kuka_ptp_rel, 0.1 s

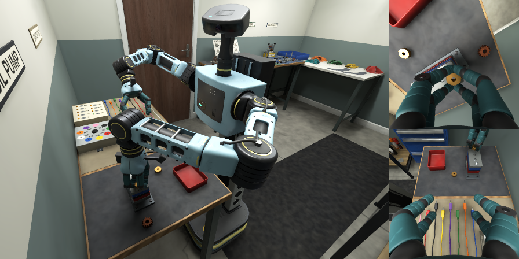R joints 128 67 -117 120 136 -60 42, 412 -116 175, -1 66 -75, 100 1 0, 71, tips 19 -44 130, 19 43 131, -19 43 131, -19 -44 131. L joints 94 43 -87 96 -87 95 112, 507 177 86, 0 0 -100, 53 85 0, 0, tips 19 4 129, 19 -7 130, -19 -6 130, -19 4 130. Torso joints 636. Base. Camera 570 584 546, -45 -71 -54, -86 51 5

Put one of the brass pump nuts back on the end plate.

R: PTP_REL {A1 -0.06, A2 0.01, A3 -0.05, A4 0.05, A5 -0.07, A6 0.09, A7 -0.02}
R: GRIP(70.4)
L: PTP_REL {A1 0.10, A2 0.11, A3 -0.23, A4 0.23, A5 0.12, A6 -0.17, A7 -12.33}
